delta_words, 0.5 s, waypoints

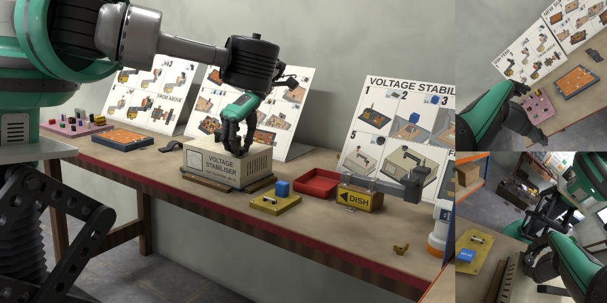R 35 363 1112, 0 100 0, -80 0 -60, 18, tips 15 29 124, 24 62 125, 6 61 125, -10 42 57, -22 41 52. L -541 211 1493, 0 100 0, -64 0 -77, 96, tips 15 12 123, 21 -106 124, 4 -106 125, -13 -107 122, -28 -104 102. Base. Camera 1192, 0 32 95, 100 -1 0

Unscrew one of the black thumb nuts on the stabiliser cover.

R near 1 ccw 6 close 15t501513497i499494499m500494498r500501499l500500500 L up 1 near 1 tipaway 0 B500500500
